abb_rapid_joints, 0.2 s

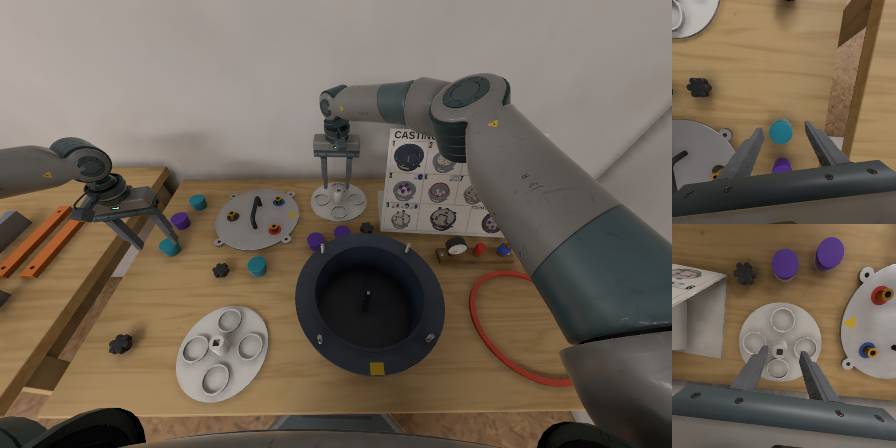R joints 96 -3 -120 47 -64 73 -136, 756 17 80, 0 0 -100, 0 100 0, 58. L joints 107 72 -122 106 -89 73 -133, 521 498 69, 0 0 -100, -25 97 0, 76. Torso joints 643. Base. Camera 133 5 605, 65 1 -76, 2 -100 0
T_ROB_R: MoveAbsJ [96.0,-2.7,-119.8,46.8,-64.2,72.5,-136.0], vmax, fine, tool0;
T_ROB_R: g_MoveTo 58.0;
T_ROB_L: MoveAbsJ [106.9,72.3,-122.2,105.7,-89.5,73.0,-133.4], vmax, fine, tool0;
T_ROB_L: g_MoveTo 76.3;
Set_torso [642.9];
Set_base [0.0,0.0,0.0];

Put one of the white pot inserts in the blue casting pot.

T_ROB_R: MoveAbsJ [92.6,-2.6,-120.4,44.9,-65.6,70.5,-137.3], vmax, fine, tool0;
Set_base [0.0,0.1,0.0];
